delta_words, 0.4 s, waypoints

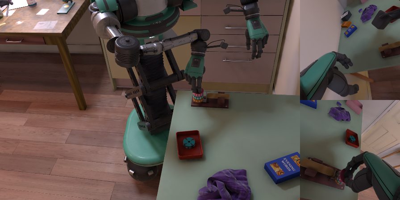R 116 910 1063, 2 100 0, -36 1 -93, 17, tips 13 31 123, 24 63 125, 5 65 125, -10 42 56, -22 42 51. L 352 814 1157, 1 100 0, -19 0 98, 54, tips 15 -12 124, 24 -81 126, 7 -81 125, -10 -40 66, -22 -39 60. Base. Camera 993, -7 67 74, 99 10 0

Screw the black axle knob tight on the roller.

R up 1 near 1 cw 38 close 15t505525490i497488496m500487494r500500500l501499501 L right 0 tipaway 0 open 1t500501500i500500500m500501500r500500500l500500500 B500500500
